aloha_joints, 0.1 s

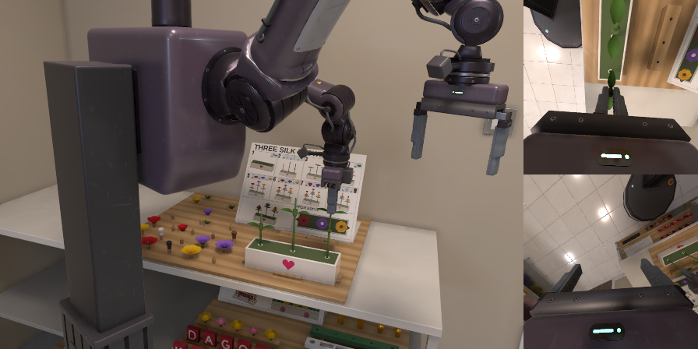R joints 27 137 -18 125 -76 43 111, 290 -439 457, 0 0 -100, 0 100 0, 110. L joints 99 -7 -115 72 -68 16 105, 479 -82 216, 0 0 -100, 91 42 0, 8. Torso joints 835. Base. Camera -395 -692 622, 68 68 -29, 71 -70 3
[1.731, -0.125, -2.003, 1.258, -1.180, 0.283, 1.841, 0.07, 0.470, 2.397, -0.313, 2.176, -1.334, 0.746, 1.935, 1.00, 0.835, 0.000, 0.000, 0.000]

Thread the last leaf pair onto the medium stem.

[1.740, -0.117, -1.995, 1.267, -1.187, 0.287, 1.840, 0.05, 0.474, 2.399, -0.313, 2.178, -1.336, 0.748, 1.935, 1.00, 0.835, 0.000, 0.000, 0.000]
